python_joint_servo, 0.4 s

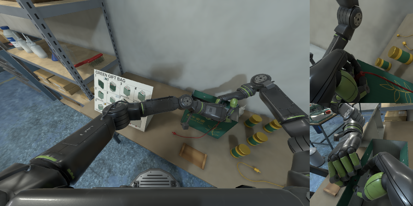R joints 47 57 -38 70 119 -106 -37, 390 -336 973, -64 29 -71, 42 91 0, 15, tips 15 26 125, 15 68 125, 7 43 74, -10 40 66, -21 39 60. L joints 64 -9 -85 68 121 -28 -90, 368 -333 958, 16 -67 -73, 52 68 -52, 3, tips 20 -34 106, 18 -58 108, 6 -45 64, -10 -43 56, -22 -42 51. Torso joints 447. Base. Head 0 50. Camera 101 -4 1412, 64 0 -77, 0 -100 0
right.servo_j([0.812, 0.991, -0.655, 1.218, 2.078, -1.856, -0.653])
right.gripper.move(0.015)
right.move_thumb(0.015, 0.026, 0.125)
right.move_index(0.015, 0.068, 0.125)
right.move_middle(0.007, 0.043, 0.074)
right.move_ring(-0.010, 0.040, 0.066)
right.move_little(-0.021, 0.039, 0.060)
left.servo_j([1.114, -0.164, -1.487, 1.194, 2.104, -0.484, -1.566])
left.gripper.move(0.003)
left.move_thumb(0.020, -0.034, 0.106)
left.move_index(0.018, -0.058, 0.108)
left.move_middle(0.006, -0.045, 0.064)
left.move_ring(-0.010, -0.043, 0.056)
left.move_little(-0.022, -0.042, 0.051)
torso.move(0.447)
base.move(0.000, 0.000, 0.000)
head.move(-0.001, 0.871)

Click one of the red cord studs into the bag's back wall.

right.servo_j([0.771, 1.024, -0.633, 1.260, 2.101, -1.802, -0.617])
right.move_thumb(0.015, 0.026, 0.124)
right.move_index(0.016, 0.068, 0.126)
right.move_ring(-0.010, 0.040, 0.065)
left.servo_j([1.114, -0.165, -1.487, 1.193, 2.104, -0.485, -1.567])
left.gripper.move(0.000)
left.move_thumb(0.020, -0.039, 0.104)
left.move_index(0.019, -0.052, 0.105)
left.move_middle(0.006, -0.045, 0.063)
head.move(0.000, 0.871)
